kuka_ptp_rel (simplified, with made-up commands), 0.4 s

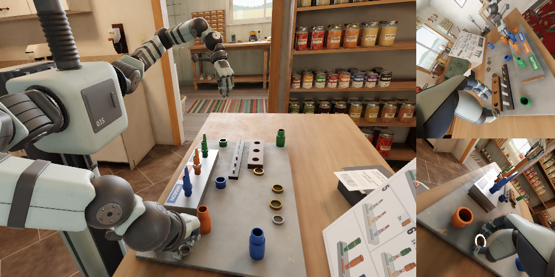R joints 122 61 35 108 29 -28 -119, 429 -249 22, -1 1 -100, 18 98 0, 23, tips 13 21 105, 20 56 105, 6 57 105, -9 34 52. L joints 155 68 42 112 55 -32 -92, 438 278 217, 1 0 -100, -56 83 0, 27, tips 12 -19 105, 20 -59 105, 5 -59 105, -8 -34 56. Torso joints 726. Base. Camera 589 -563 460, -23 86 -45, 97 22 -8

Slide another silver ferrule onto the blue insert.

R: PTP_REL {A1 11.13, A2 1.75, A3 3.65, A4 4.20, A5 9.35, A6 -4.28, A7 5.33}
R: GRIP(7.6)
L: PTP_REL {A1 0.16, A2 0.10, A3 0.01, A4 0.09, A5 0.14, A6 -0.03, A7 0.00}
L: GRIP(27.0)
